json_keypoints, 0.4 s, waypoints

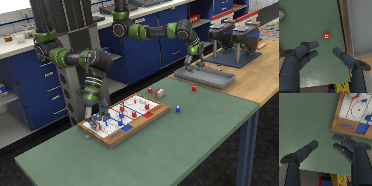R 411 -257 151, 0 0 -100, -30 95 0, 31, tips 0 -25 146, 12 23 147, -12 24 147. L 391 393 131, -2 -5 -100, 37 93 -6, 31, tips 0 25 145, 12 -23 147, -12 -24 146. Base. Camera 1179 -686 693, -68 58 -46, 68 72 -10
{"right": {"points": [411.1, -256.9, 271.0, 418.5, -281.3, 151.0, 403.0, -232.8, 150.9], "thumb": [0.0, -24.6, 145.6], "index": [11.5, 23.4, 146.5], "middle": [-11.5, 23.6, 146.9]}, "left": {"points": [393.8, 399.1, 251.3, 400.4, 416.6, 130.1, 381.7, 369.3, 132.9], "thumb": [0.0, 24.7, 145.4], "index": [11.5, -23.3, 146.5], "middle": [-11.5, -23.6, 146.4]}, "base": [0.0, 0.0, 0.000]}

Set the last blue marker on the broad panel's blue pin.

{"right": {"points": [422.6, -166.5, 256.6, 438.3, -184.9, 136.4, 404.5, -146.5, 136.9], "thumb": [0.0, -24.7, 145.5], "index": [11.5, 23.5, 146.5], "middle": [-11.5, 24.2, 146.8]}, "left": {"points": [392.3, 399.5, 215.7, 398.7, 417.0, 94.5, 380.2, 369.6, 97.4], "thumb": [0.0, 24.8, 145.4], "index": [11.5, -23.8, 146.5], "middle": [-11.5, -23.9, 146.3]}, "base": [0.0, -0.1, 0.000]}
